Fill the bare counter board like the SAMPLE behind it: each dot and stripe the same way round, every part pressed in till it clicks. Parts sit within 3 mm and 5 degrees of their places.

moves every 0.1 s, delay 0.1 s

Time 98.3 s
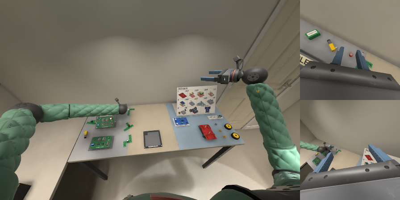C542 R589577397434534567572501570110e658641271 L427689438467558574591500541038e358592327

L504533509501497500500
L500526502501498500500
L499516499e515511506
L499507499
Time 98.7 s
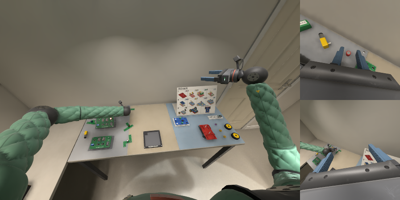C542 R589577397434534567572501570110e659641271 L428699440465558574590500543038e365600329

L499502499
hold
hold
hold
hold
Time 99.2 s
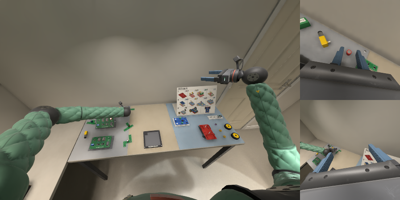C542 R589577397434534567572501570110e658641271 L428700440465558574590500543038e365600329

hold
L498498499
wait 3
L497501505500500500494
L495503510
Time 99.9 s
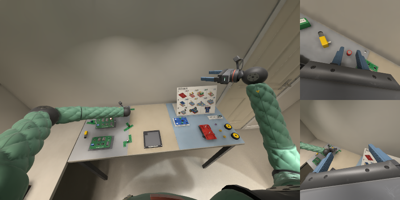C542 R589577397434534567572501570110e658641271 L427700441465558574590500543032e366600330

L496508509
L497512504
L499511500
L498507499
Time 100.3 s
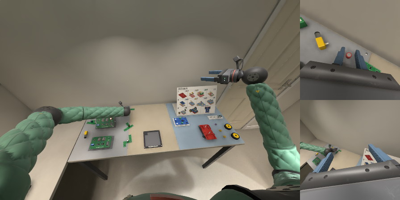C542 R589577397434534567572501570110e658641271 L426704444465558574590500543032e368603330

L499504499
L499503498
hold
hold
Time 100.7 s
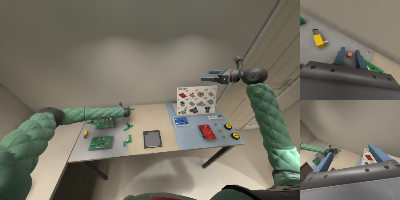C542 R589577397434534567572501570110e658641271 L426706444465558574590500543032e369604330

L499498499500500500468
hold
hold
hold
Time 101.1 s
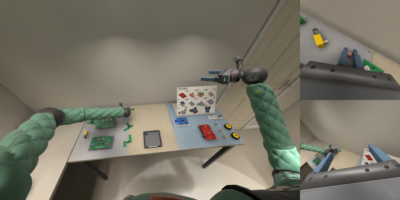C542 R589577397434534567572501570110e658641271 L426706444465558574590500543016e369604330

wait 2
L501487496
L503474491
L505462481500503500500
L506460470500505500500e478477494
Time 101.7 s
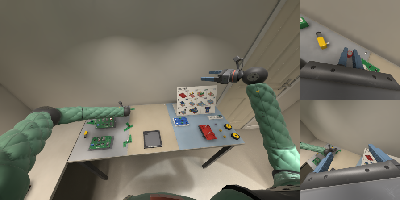C542 R589577397434534567572501570110e658641270 L428695438467558574591500541016e363599328

L501467459500506500500
L496477450500506500500
L490488445500506500500
L488492445500506500500
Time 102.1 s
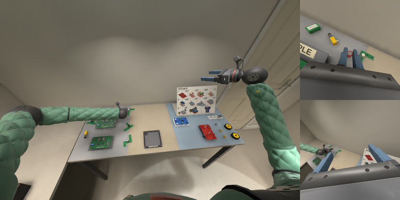C542 R589577397434534567572501570110e658641271 L427687422472558577594500534016e349592320

L487496444500506500500e470493472
L487498443500506500500e472494471
L486499443500506500500e472494469
L486499444500506500500
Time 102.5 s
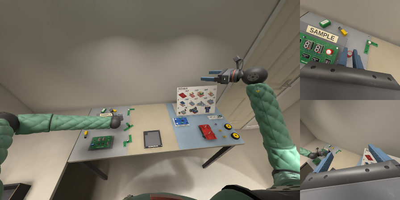C542 R589577397434534567572501570110e659641271 L422686399479558579597500525016e336589306

L486501445500506500500
L486501445500506500500
L486503444500506500500e477497464
L487504447500506499500e480495467
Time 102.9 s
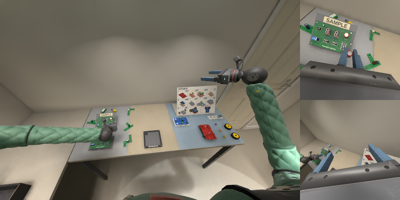C542 R589577398434534567572501570110e659641272 L417686376486558580599500517016e326587291

L488509453500505500500
L491512462500505500500
L495515476
L497515487500502500500
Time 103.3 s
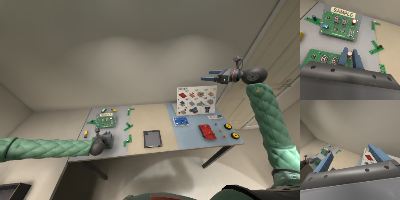C541 R589577398434534567572501570110e659641273 L413692360492558581599500510016e321588280

L499511494
L500507497
hold
L500500499
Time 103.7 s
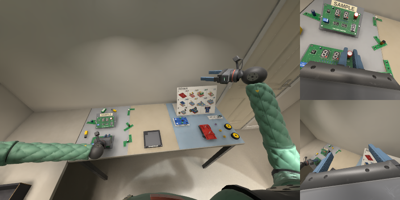C542 R589577398434534567572501570110e659641272 L413695359492558581600500509016e321590280

hold
hold
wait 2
L500499500
L501499500
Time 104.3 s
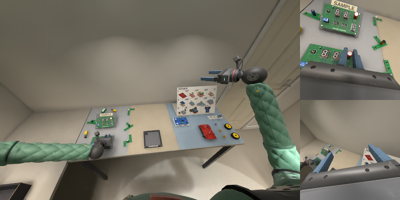C542 R589577398434534567572501570110e659641272 L413695359492558581600500510016e321590280

hold
hold
hold
L499500498
L499501498
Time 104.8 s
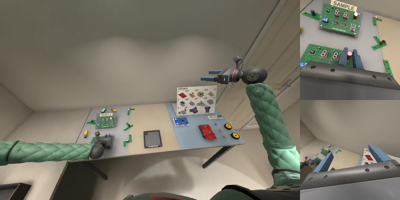C542 R589577398434534567572501570110e659641272 L413695359492558581600500510016e321590280

L499502499
L500503499
L500505499
L500505499
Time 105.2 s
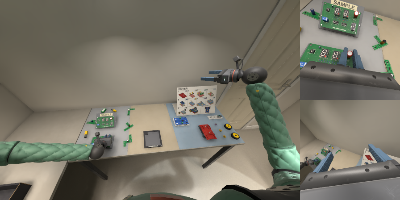C542 R589577398434534567572501570110e659641272 L413697359492558581600500509016e321591280

L499506499
L499505499
hold
hold
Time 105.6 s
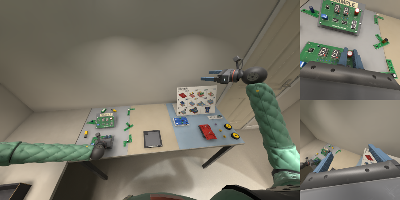C541 R589577398434534567572501570110e659641272 L413699359492558581600500510016e322592281

L500504499e504501507
L500506500e504501508
L499508501
L499510501
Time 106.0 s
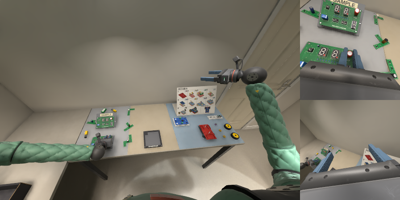C541 R589577398434534567572501570110e659641273 L413699360492557582600501510016e322592282

L499510501
L499511501
hold
L499510501
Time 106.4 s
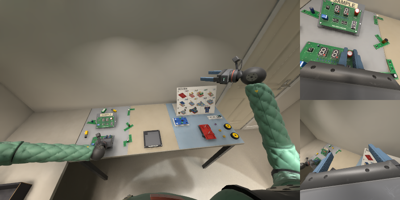C541 R589578399434534567572501570110e658641274 L413699361492556582600500510016e322593283

L499507500
L499503500
L500500499
L500498499
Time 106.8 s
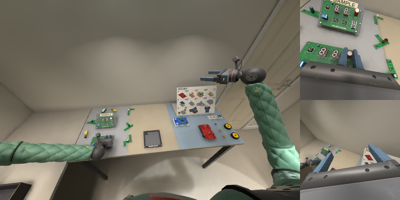C541 R589577399434534567572501570110e659641273 L413699360492558581600500510016e322592282

L500497499
hold
hold
hold
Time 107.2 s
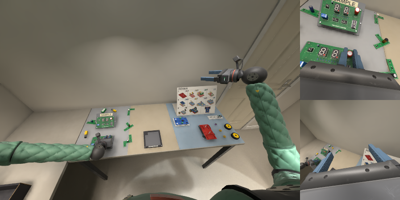C542 R589577398434534567572501570110e659641272 L413699359492558581600500510016e322592281

L500497499500500500510
L500497499501500500507
hold
hold
L500499498
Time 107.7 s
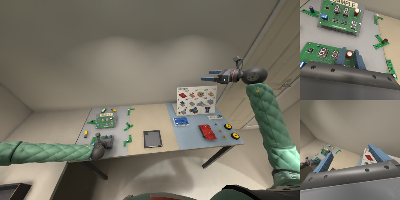C542 R589577398434534567572501570110e659641272 L413699359492558581600500510023e322592281

L499493499
L499486498
L497478495
L494473489e491484490
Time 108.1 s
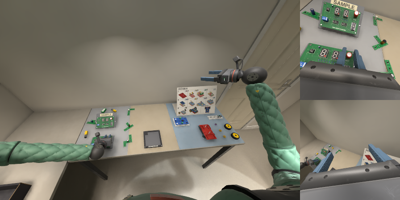C542 R589577398434534567572501570110e659641272 L413695359492558581600500510023e320589279

L489467481
L485465474500500500540
L483473470500500500540
L484486472500500500540
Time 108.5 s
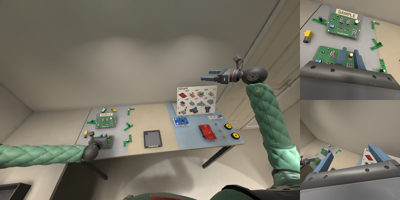C541 R589577398434534567572501570110e659641272 L407681349492558581600500510043e313580266

L487497479500500500540
L492503487500500500537
L496504494
hold
